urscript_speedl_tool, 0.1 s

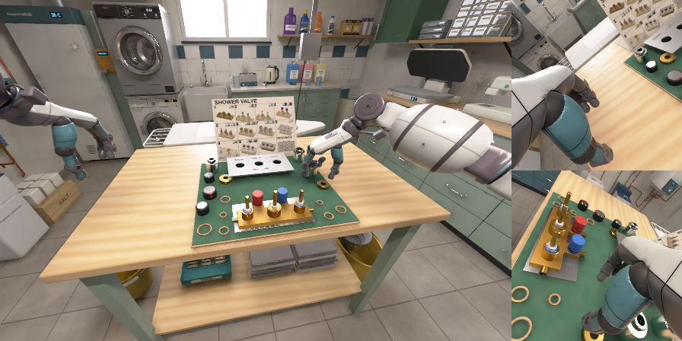R 225 379 562, 0 100 -1, -99 0 14, 42, tips 21 16 153, 21 101 154, 9 54 93. L -411 245 419, 0 100 1, 0 1 -100, 75, tips 21 -11 154, 30 -105 155, 6 -106 154. Base. Head -10 33. Camera 481, 0 55 84, 100 0 0

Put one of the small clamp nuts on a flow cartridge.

speedl(in_tool([-0.126, -0.119, 0.071, 0.03, 0.04, 0.29]), a=5) # right
rq_move(165) # right
set_thumb([0.000, 0.000, 0.000]) # right
set_index([0.000, 0.000, 0.000]) # right
set_middle([0.000, 0.000, 0.000]) # right
speedl(in_tool([0.000, 0.000, 0.000, 0.00, 0.00, 0.00]), a=5) # left
rq_move(94) # left
set_thumb([0.000, 0.000, 0.000]) # left
set_index([0.000, 0.000, 0.000]) # left
set_middle([0.000, 0.000, 0.000]) # left
set_base([0.000, 0.000, 0.00])
set_head([0.00, 0.00])
